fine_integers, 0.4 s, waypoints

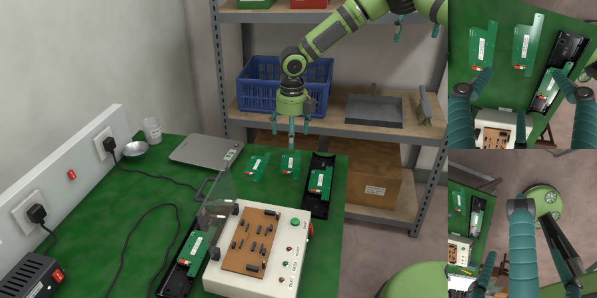R 412 24 358, 0 0 -100, 0 -100 0, 102. L 521 346 122, 0 0 -100, -21 -98 0, 90. Camera -75 938 674, 70 -43 -57, -57 -82 -8
41214,2444,35847,31416,-1,10,10195,52061,34608,12210,-31218,3299,54,8999

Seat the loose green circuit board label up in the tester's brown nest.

41239,2484,35834,31409,-1,-2,10197,52798,33649,310,-31004,5034,-20,8999
